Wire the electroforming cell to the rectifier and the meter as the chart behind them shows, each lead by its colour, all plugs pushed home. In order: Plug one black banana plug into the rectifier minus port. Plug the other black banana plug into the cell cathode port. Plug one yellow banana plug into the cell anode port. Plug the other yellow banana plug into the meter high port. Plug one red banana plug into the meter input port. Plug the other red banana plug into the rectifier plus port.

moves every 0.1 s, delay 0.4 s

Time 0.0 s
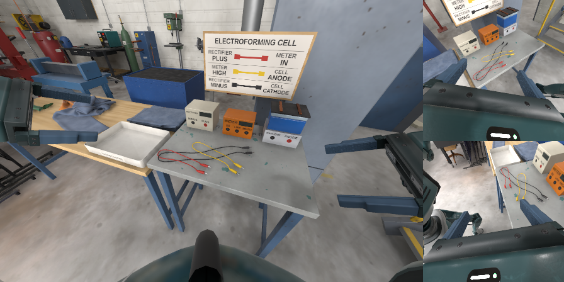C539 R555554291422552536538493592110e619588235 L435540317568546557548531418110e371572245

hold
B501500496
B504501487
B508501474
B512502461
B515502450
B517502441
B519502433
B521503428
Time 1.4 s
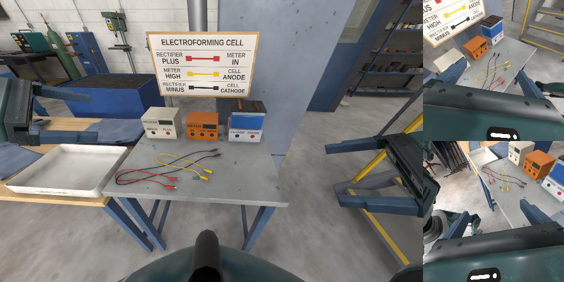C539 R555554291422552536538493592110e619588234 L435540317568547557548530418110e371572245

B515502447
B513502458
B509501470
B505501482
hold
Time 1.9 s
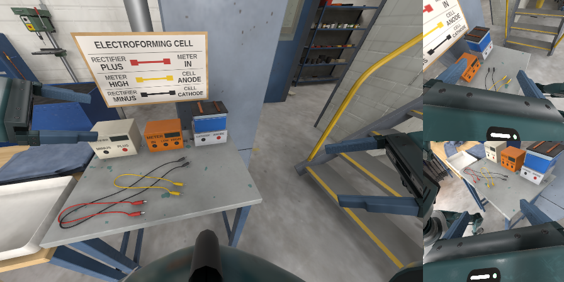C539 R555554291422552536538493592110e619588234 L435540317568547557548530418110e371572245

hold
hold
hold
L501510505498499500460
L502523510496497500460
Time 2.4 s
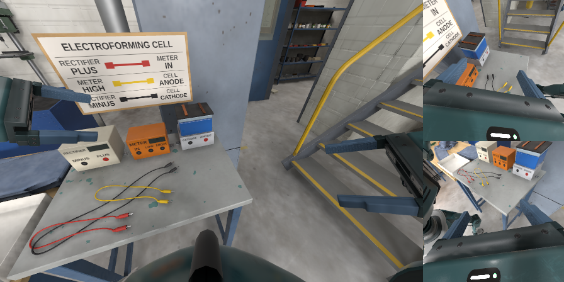C539 R555554291422552536538493592110e619588235 L435540317568546557548531418110e371572245

L504535516494496500460
L505543520493495501460
L505548522492495501460
L505550522491494501460
L505550522491494501460
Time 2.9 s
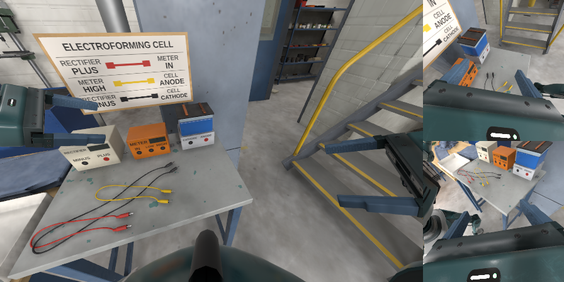C539 R555554291422552536538493592110e619588235 L436547320566549557551527418097e371574245

L506550522491494501463
L506550522491494500500e512517511
L505549522492494500500e515520512
L505550522492494501500e516519513
L506549521492494501500e517518514
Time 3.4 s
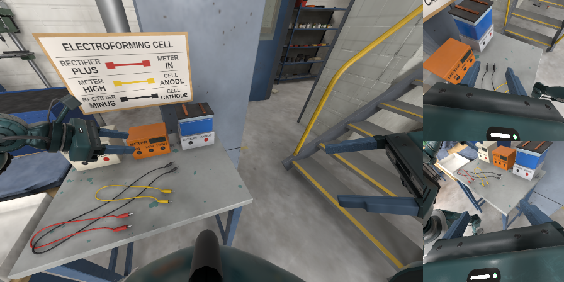C539 R555554291422552536538493592110e619588235 L439573332560559555558515420052e373578245

L506548520492495501500
L506544518494496501500
L506535513496497500500
L506525508
L503513504
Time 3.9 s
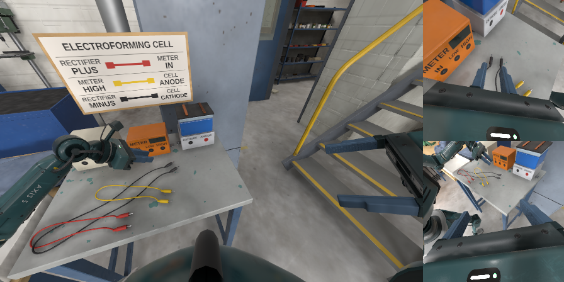C539 R555554291422552536538493592110e619588235 L442600344554567551566503425028e381588252

hold
L499500500
hold
hold
hold
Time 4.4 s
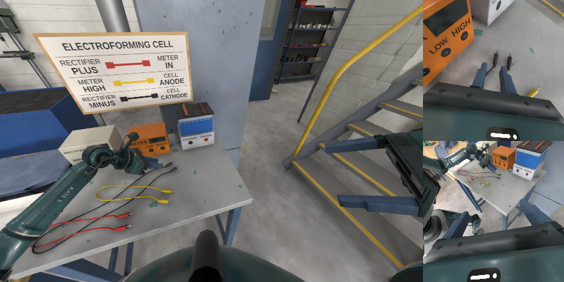C539 R555554291422552536538493592110e619588235 L444614349552570549569500428028e388594255

L507503504500500501500
L513506508
L516509511
L516511511
L513511509
L508510506
L503506502
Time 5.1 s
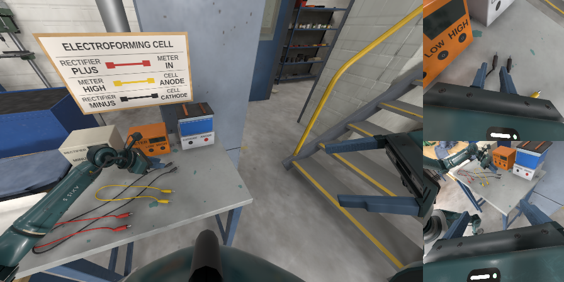C539 R555554291422552536538493592110e619588235 L448616352551570549569500428028e391596258

L500503501
L500502500499500500500
L501502500
L500501500
hold
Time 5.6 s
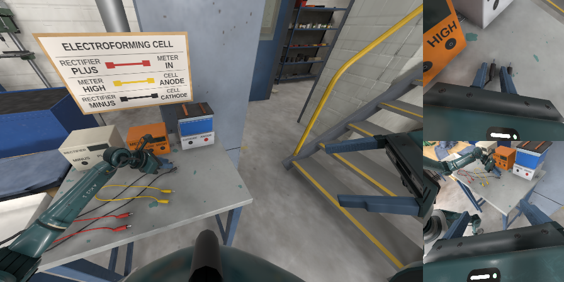C539 R555554291422552536538493592110e619588235 L453620355551570549569500428028e395598261

L500500500500500500472
hold
hold
hold
hold
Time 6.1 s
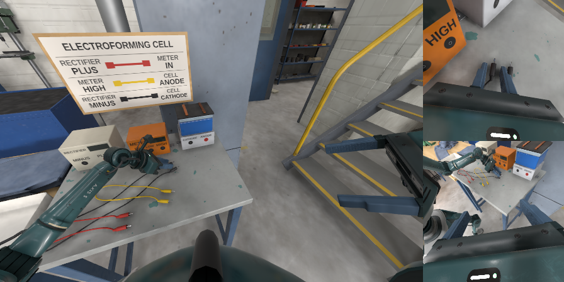C539 R555554291422552536538493592110e619588235 L453621355551571549569500428028e395598261

hold
hold
hold
L497490499500499500500
L492480498500497500500
L477477496501492500500
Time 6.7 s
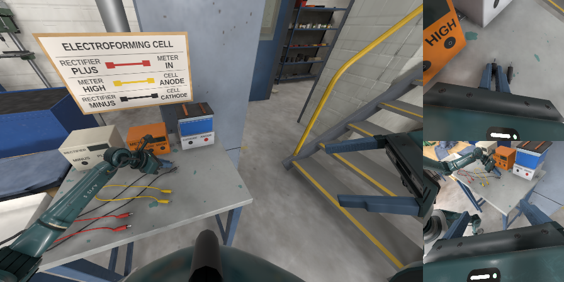C539 R555554291422552536538493592110e619588235 L453621355551571549569500428010e395598261

L463481493500486500500e483493481
L456484491500483500500e482493476
L455487490500482500500
L454488489500482500500
L453489489500482500500
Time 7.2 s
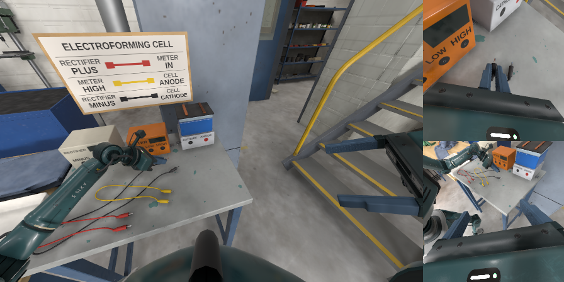C539 R555554291422552536538493592110e619588235 L446613354547570553575500434010e391596259

L453490490500481501500
L453492489500481501500
L453498489500482500500
L453504488500482500500e497499476
L453508488500481500500
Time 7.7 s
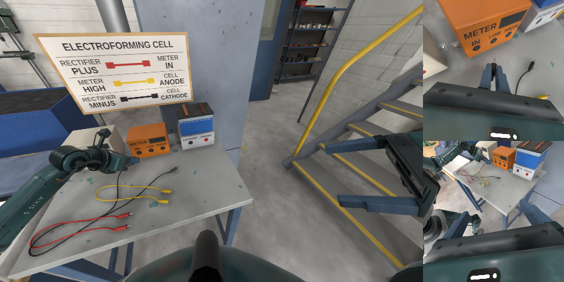C539 R555554291422552536538493592110e619588235 L421606348527570566593500463010e381590246

L453509488500481501500
L453509487500482501500
L454509487500482500500
L459509490500483500500
L465508494499486501500
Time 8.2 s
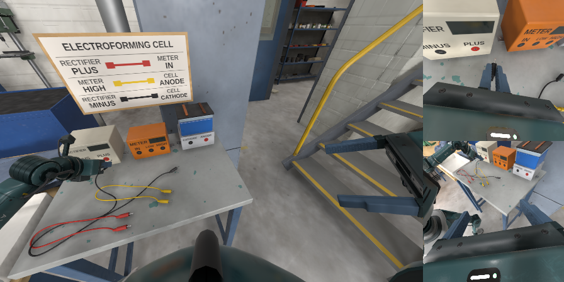C539 R555554291422552536538493592110e619588235 L396607342503570571600500497010e378588233

L474507500499491501500
L483506505500495500500
L492504505500497500500
hold
hold
